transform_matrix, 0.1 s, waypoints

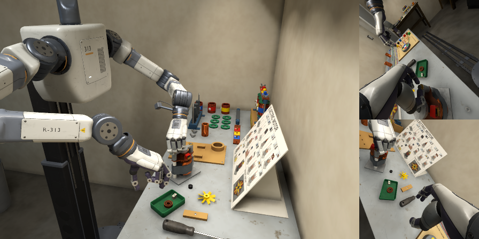R 441 -305 194, -2 -2 -100, 87 50 -3, 54, tips 15 12 124, 24 82 126, 6 81 126, -10 40 66, -21 39 59. L 441 -18 132, 7 0 -100, 4 100 0, 4, tips 17 -33 106, 18 -61 108, 7 -43 71, -9 -40 62, -22 -39 56. Base. Camera 668 -846 644, -22 89 -39, 97 24 -1
right matrix: -0.499 0.867 -0.021 0.441 0.867 0.498 -0.023 -0.305 -0.010 -0.030 -1.000 0.194; gripper: 0.054; thumb: 0.015 0.012 0.124; index: 0.024 0.082 0.126; middle: 0.006 0.081 0.126; ring: -0.010 0.040 0.066; little: -0.021 0.039 0.059
left matrix: -0.997 0.040 0.068 0.441 0.040 0.999 -0.001 -0.018 -0.068 0.002 -0.998 0.132; gripper: 0.004; thumb: 0.017 -0.033 0.106; index: 0.018 -0.061 0.108; middle: 0.007 -0.043 0.071; ring: -0.009 -0.040 0.062; little: -0.022 -0.039 0.056
base: 0.000 0.000 0.000

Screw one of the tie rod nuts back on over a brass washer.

right matrix: -0.499 0.867 -0.020 0.440 0.867 0.498 -0.024 -0.305 -0.011 -0.030 -0.999 0.195; gripper: 0.055; thumb: 0.015 0.013 0.124; middle: 0.006 0.083 0.126
left matrix: -0.972 -0.224 0.068 0.441 -0.224 0.974 0.014 -0.017 -0.070 -0.001 -0.998 0.133; gripper: 0.005; thumb: 0.016 -0.033 0.106; index: 0.018 -0.061 0.107; middle: 0.006 -0.043 0.073; ring: -0.009 -0.040 0.065; little: -0.022 -0.040 0.058
